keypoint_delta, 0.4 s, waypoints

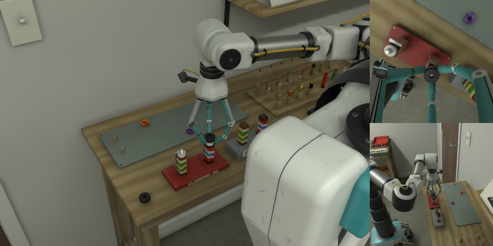R 62 653 765, 1 100 0, 86 -1 51, 25, tips 0 -18 199, 17 10 199, -16 10 199. Camera 748, -1 62 79, 100 1 0

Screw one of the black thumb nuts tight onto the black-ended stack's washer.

R501500499530500475468500527t500499500i501501500m500501500
